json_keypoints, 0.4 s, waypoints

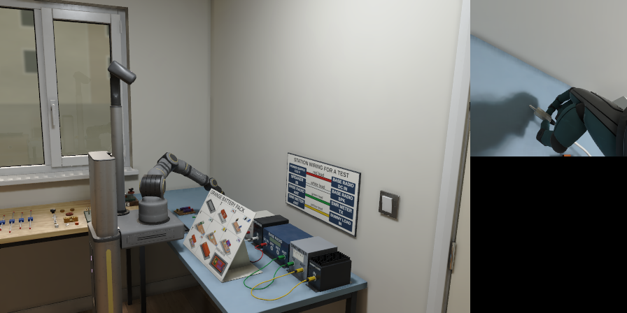R 577 263 25, 6 13 -99, 89 -45 0, 2, tips 14 27 90, 16 47 91, 6 37 56. Base. Camera -392 -1674 760, 45 87 -18, 89 -46 2
{"arm": {"points": [568.9, 247.5, 144.3, 566.7, 267.6, 25.5, 586.4, 257.7, 25.5], "thumb": [14.3, 27.0, 89.9], "index": [16.2, 46.9, 91.4], "middle": [5.5, 36.5, 56.0]}, "base": [0.0, 0.0, 0.000]}

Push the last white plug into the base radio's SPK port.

{"arm": {"points": [558.8, 160.5, 206.3, 555.5, 183.6, 88.1, 572.1, 172.4, 87.2], "thumb": [15.7, 35.3, 86.1], "index": [17.5, 39.0, 87.0], "middle": [5.6, 37.5, 52.8]}, "base": [0.0, 0.1, 0.000]}
